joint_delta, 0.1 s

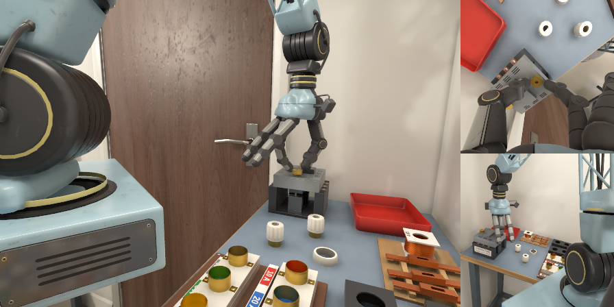R joints 23 17 30 124 -11 44 -151, 558 32 138, -2 1 -100, -97 25 3, 24, tips 0 -25 176, 30 124 157, 0 22 178, -30 125 157. Torso joints 480. Camera 88 -397 264, 53 83 -17, 84 -54 0

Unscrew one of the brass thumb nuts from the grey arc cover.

R466492458501527496694501t500500500i500501500m500500500r500501500
